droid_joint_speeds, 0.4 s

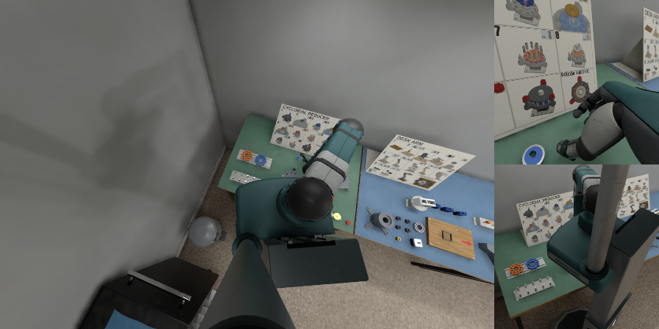R joints 42 97 94 -57 43, 420 -283 55, 47 12 -87, 25 -97 0, 28, tips 15 17 124, 15 76 125, 6 44 75. Torso joints 981. Base. Camera -4 169 1107, 36 -2 -93, -7 -100 0

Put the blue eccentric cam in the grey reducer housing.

[-0.13, -0.11, 0.17, 0.02, -0.21, 0.70, 0.000, 0.000, 0.000, 0.000, 0.000, 0.000, 0.000, 0.000, 0.000, 0.000, 0.000, 0.000, 0.000]
